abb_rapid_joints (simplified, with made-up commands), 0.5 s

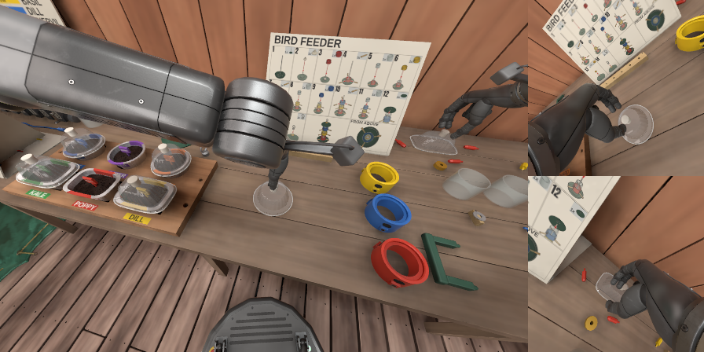R joints 110 75 -82 75 82 -71 10, 566 -552 100, 0 1 -100, 99 -16 -1, 32, tips 15 23 125, 23 70 125, 6 70 125, -10 41 66, -22 39 59. L joints 134 16 -101 119 79 -72 92, 420 -45 93, 0 0 -100, -96 27 0, 32, tips 15 -24 125, 24 -70 126, 6 -70 125, -10 -40 66, -21 -39 60. Torso joints 162. Base. Camera 175 -7 395, 63 -3 -77, -4 -100 1
T_ROB_R: MoveAbsJ [110.2,74.5,-81.7,75.4,82.0,-70.7,10.4], v10, fine, tool0;
T_ROB_R: g_MoveTo 31.7;
T_ROB_R: Set_thumb [14.7,23.3,124.9];
T_ROB_R: Set_index [23.3,70.1,125.5];
T_ROB_R: Set_middle [5.8,69.9,124.9];
T_ROB_R: Set_ring [-10.1,40.7,65.7];
T_ROB_R: Set_little [-21.5,38.7,59.3];
T_ROB_L: MoveAbsJ [134.3,15.7,-101.2,119.1,79.3,-72.1,92.4], v10, fine, tool0;
T_ROB_L: g_MoveTo 31.7;
T_ROB_L: Set_thumb [14.7,-23.5,124.7];
T_ROB_L: Set_index [23.5,-70.4,125.6];
T_ROB_L: Set_middle [6.4,-70.1,125.3];
T_ROB_L: Set_ring [-9.9,-40.3,65.8];
T_ROB_L: Set_little [-21.3,-39.0,59.7];
Set_torso [162.3];
Set_base [0.0,0.0,0.0];

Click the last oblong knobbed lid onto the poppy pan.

T_ROB_R: MoveAbsJ [108.3,64.7,-80.1,52.0,83.5,-67.6,-1.9], v200, fine, tool0;
T_ROB_R: g_MoveTo 32.3;
T_ROB_R: Set_thumb [14.6,23.3,124.9];
T_ROB_R: Set_index [23.1,70.5,125.5];
T_ROB_R: Set_middle [5.8,70.8,124.9];
T_ROB_R: Set_little [-21.3,38.6,59.3];
T_ROB_L: MoveAbsJ [134.4,15.8,-101.1,119.3,79.4,-72.1,92.5], v10, fine, tool0;
T_ROB_L: g_MoveTo 31.6;
T_ROB_L: Set_thumb [14.8,-23.5,124.7];
T_ROB_L: Set_ring [-9.9,-40.2,65.7];
T_ROB_L: Set_little [-20.6,-39.1,59.1];
Set_base [-0.1,-0.1,0.0];
